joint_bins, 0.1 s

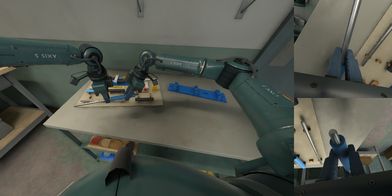R joints 88 27 -87 89 -73 66 143, 487 9 939, -5 53 -85, -100 -7 1, 20. L joints 114 25 -117 93 -68 74 -26, 479 103 941, -1 0 -100, 100 8 -1, 9. Torso joints 340. Base. Head -12 44. Camera 110 -16 1272, 71 -14 -69, -20 -98 0

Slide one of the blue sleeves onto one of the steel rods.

128 128 128 128 128 128 128 0 128 128 128 128 128 128 128 1 128 128 128 128 128 128
